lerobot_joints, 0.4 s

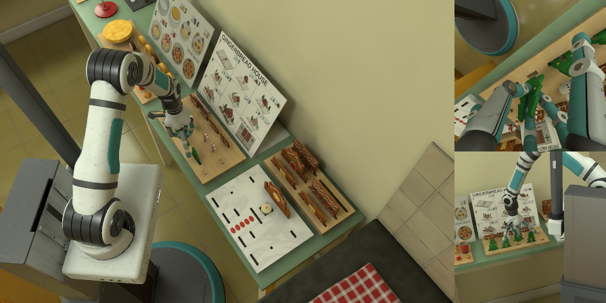R joints -82 50 102 -9 32 52, 146 501 89, 7 -8 -99, 79 61 1, 4, tips 0 -10 146, 99 -32 140, 6 8 146, -6 8 146, -100 -32 139. Torso joints 866. Base. Camera 463 -302 1370, -9 50 -86, 99 9 -6
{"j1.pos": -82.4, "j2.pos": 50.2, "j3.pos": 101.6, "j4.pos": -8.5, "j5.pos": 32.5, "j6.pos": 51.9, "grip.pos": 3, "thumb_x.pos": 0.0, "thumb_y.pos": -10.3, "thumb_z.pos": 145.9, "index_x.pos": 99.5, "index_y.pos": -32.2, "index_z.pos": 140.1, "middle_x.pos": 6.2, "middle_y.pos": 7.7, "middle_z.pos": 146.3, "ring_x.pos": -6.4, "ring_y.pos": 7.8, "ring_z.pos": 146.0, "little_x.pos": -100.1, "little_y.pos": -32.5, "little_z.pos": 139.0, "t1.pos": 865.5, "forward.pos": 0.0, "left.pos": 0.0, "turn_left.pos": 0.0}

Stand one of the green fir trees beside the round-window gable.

{"j1.pos": -78.2, "j2.pos": 40.1, "j3.pos": 108.3, "j4.pos": -8.4, "j5.pos": 35.7, "j6.pos": 47.3, "grip.pos": 0, "thumb_x.pos": 0.0, "thumb_y.pos": 0.7, "thumb_z.pos": 139.0, "index_x.pos": 96.5, "index_y.pos": -31.2, "index_z.pos": 142.1, "middle_x.pos": -0.5, "middle_y.pos": -1.0, "middle_z.pos": 139.8, "ring_x.pos": 0.0, "ring_y.pos": 0.0, "ring_z.pos": 139.5, "little_x.pos": -89.0, "little_y.pos": -29.2, "little_z.pos": 144.4, "t1.pos": 865.4, "forward.pos": -0.1, "left.pos": 0.2, "turn_left.pos": 0.0}
